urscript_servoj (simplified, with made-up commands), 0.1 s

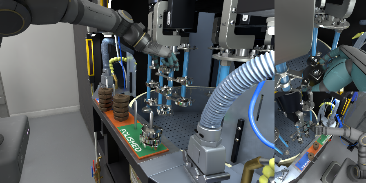R joints 52 47 80 89 87 -56 -60, 650 -25 1066, 53 31 -79, 50 -86 1, 43, tips 13 2 105, 13 77 106, 5 37 62. Torso joints 523. Base. Camera 283 -549 1163, 41 86 -29, 90 -43 1
servoj([0.9038, 0.8243, 1.3970, 1.5472, 1.5120, -0.9839, -1.0409])
rq_move(120)
set_thumb([0.013, 0.002, 0.105])
set_index([0.013, 0.077, 0.106])
set_middle([0.005, 0.037, 0.062])
set_torso([0.523])
set_base([0.000, 0.000, 0.0000])

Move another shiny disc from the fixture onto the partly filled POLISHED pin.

servoj([0.9090, 0.8222, 1.3988, 1.5553, 1.5104, -0.9817, -1.0349])
rq_move(133)
set_thumb([0.013, 0.006, 0.105])
set_index([0.013, 0.072, 0.106])
set_base([0.000, 0.000, -0.0001])
